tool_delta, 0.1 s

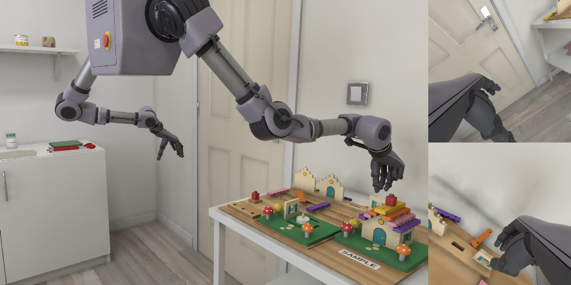R 533 328 999, 0 100 0, 81 0 59, 22, tips 15 28 125, 22 65 125, 5 65 125, -11 40 66, -27 37 59. L -200 345 1479, -1 100 1, -81 0 -59, 96, tips 15 12 123, 26 -105 124, 5 -106 125, -16 -106 122, -40 -102 103. Base. Camera 1237, 0 18 98, 100 -1 0

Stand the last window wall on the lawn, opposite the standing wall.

R501500503500500500501t500500500i500499500m500500500r500500499l500500500 L500500500 B500500500
